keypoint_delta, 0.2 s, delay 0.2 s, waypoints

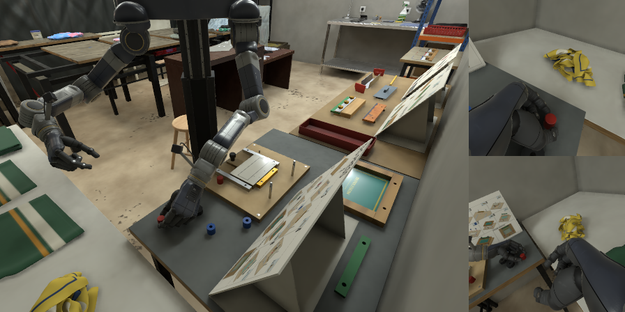R -434 421 583, 82 57 7, 8 0 -100, 25, tips 15 19 124, 15 74 125, 7 44 74, -10 40 66, -22 39 60. L -212 543 463, -70 71 -6, -9 0 100, 14, tips 15 -27 124, 15 -67 125, 6 -44 74, -10 -40 66, -22 -39 60. Base. Camera 561, -1 58 82, 100 1 0

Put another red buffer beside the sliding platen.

R500500500500500496500500504t500500500i500500500m500500500r500501499l500500500 L500500500500499494499499506t500497499i500503500m500500499r500501499l501500500 B500500500
